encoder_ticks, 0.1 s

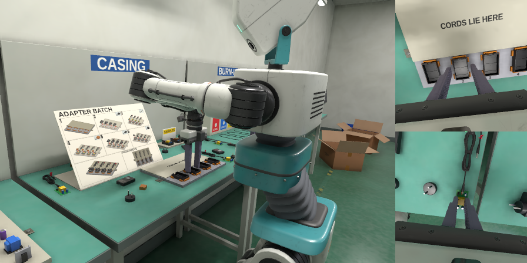R joints 110 96 -120 101 -94 80 6, 336 -540 830, 0 0 -100, 0 -100 0, 17. L joints 95 7 -106 97 -87 74 -91, 384 -28 836, 0 0 -100, 0 -100 0, 51. Torso joints 332. Base. Camera -201 782 1227, 56 -80 -23, -81 -58 5
3299,3138,678,3197,978,2959,2119,17,3126,2128,841,3153,1058,2891,1015,51,332,0,0,2048

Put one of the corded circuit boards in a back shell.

3320,3148,738,3211,988,3040,2120,12,3151,2151,859,3175,1075,2909,1006,51,332,0,0,2048
